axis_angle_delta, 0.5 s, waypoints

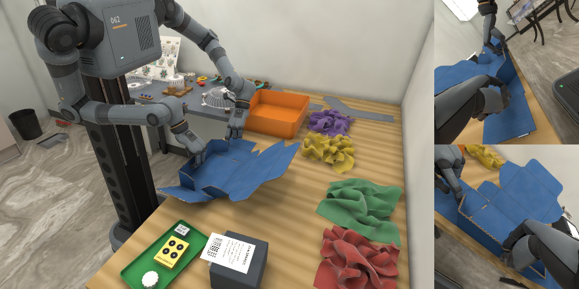R 359 -56 48, -17 -1 -99, 99 0 -17, 0, tips 16 38 123, 24 52 123, 6 52 124, -13 51 120. L 409 174 22, 0 -3 -100, -15 99 -3, 0, tips 35 -77 95, 29 -109 121, 6 -40 65, -13 -38 59. Base. Camera 828 -689 639, -42 72 -55, 88 48 -4

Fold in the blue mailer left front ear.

right position: -0.1 0.0 -0.6; rotation: -0.24 0.93 -0.27 0.5; gripper: 0.0; thumb: 0.5 3.2 -1.6; index: -0.2 -1.4 -0.7; middle: 0.0 -0.9 -0.4; ring: 0.0 -0.4 -0.2
left position: 0.0 -5.6 -0.1; rotation: 0.33 -0.42 0.84 0.2; thumb: 0.0 0.0 0.0; index: 0.0 -0.1 0.0; middle: 0.0 0.0 0.1; ring: 0.0 0.0 0.1
base: 0.0 0.0 0.0
